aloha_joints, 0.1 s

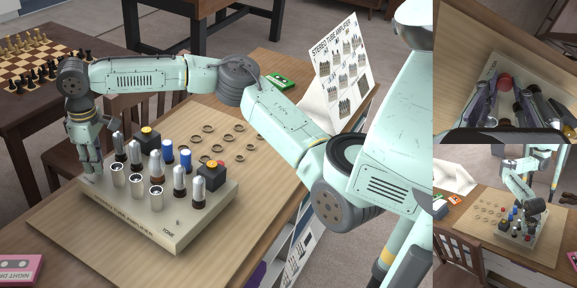R joints 26 104 -91 73 104 -95 21, 817 107 106, -3 -3 -100, 44 -90 1, 28. Torso joints 603. Base. Camera 170 595 785, 40 -67 -62, -84 -54 4
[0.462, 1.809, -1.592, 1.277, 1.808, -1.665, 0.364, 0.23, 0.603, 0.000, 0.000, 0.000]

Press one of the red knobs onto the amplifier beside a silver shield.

[0.465, 1.796, -1.597, 1.287, 1.796, -1.654, 0.369, 0.15, 0.603, 0.000, 0.000, 0.000]
